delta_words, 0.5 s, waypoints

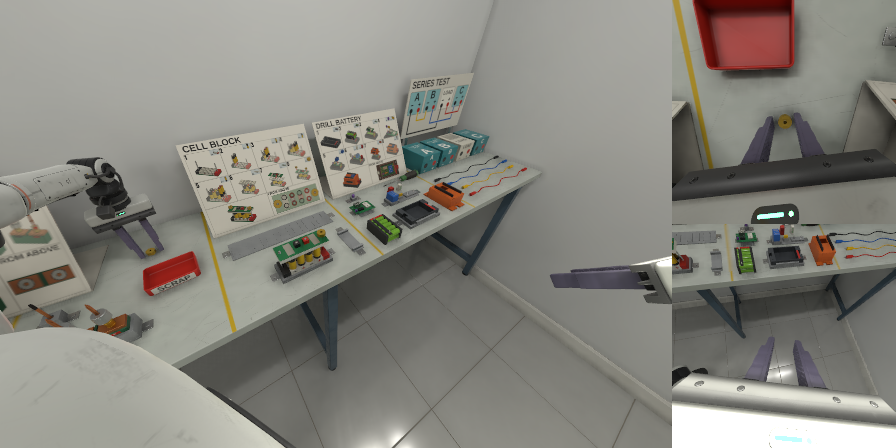R 423 332 246, -12 82 56, 98 0 21, 36. L -565 497 473, 0 100 0, -75 0 -67, 37. Base. Head 27 40. Camera 515, 0 64 77, 100 0 0

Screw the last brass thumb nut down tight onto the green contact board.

L up 9 close 37 B500500500 E499500
